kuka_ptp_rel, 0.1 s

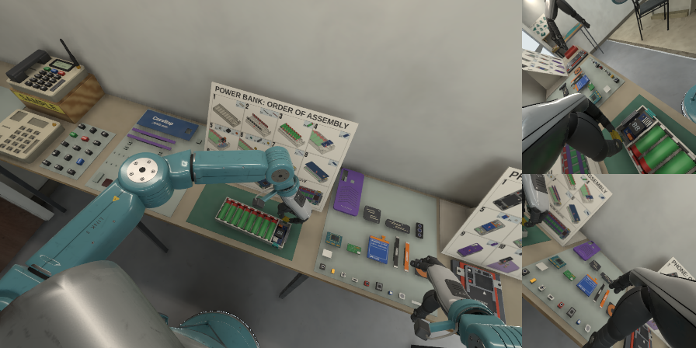R joints 8 59 36 130 67 -100 19, 399 -430 1007, 0 0 -100, 100 0 0, 96, tips 15 -12 123, 21 106 124, 4 106 125. L joints 99 -4 -94 61 105 -65 -31, 501 -109 917, -2 21 -98, 6 98 21, 7, tips 16 -30 124, 16 -61 125, 7 -44 63. Torso joints 252. Base. Camera 202 -95 1620, 50 13 -86, 33 -94 5

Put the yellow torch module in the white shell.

L: PTP_REL {A1 -0.31, A2 0.25, A3 -0.28, A4 0.67, A5 -0.66, A6 0.76, A7 0.26}
L: GRIP(0.0)
